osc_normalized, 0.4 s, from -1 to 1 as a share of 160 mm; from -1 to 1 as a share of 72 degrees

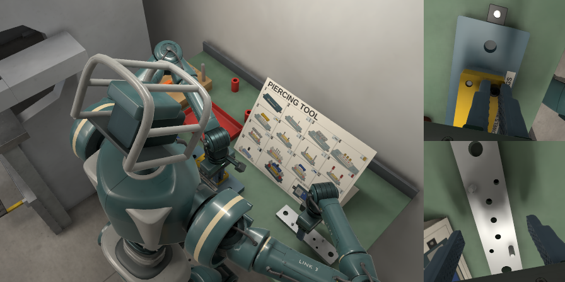R 323 -332 57, 0 -1 -100, -99 13 0, 76. L 273 -4 68, 0 0 -100, -99 11 0, 12. Base. Camera -225 -448 1160, 44 41 -80, 66 -75 -2

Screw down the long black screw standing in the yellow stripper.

[0.000, 0.000, 0.000, 0.000, 0.000, 0.000, -0.38, -0.005, -0.002, 0.000, 0.000, 0.001, -0.002, 0.59, 0.000, 0.000, 0.000]
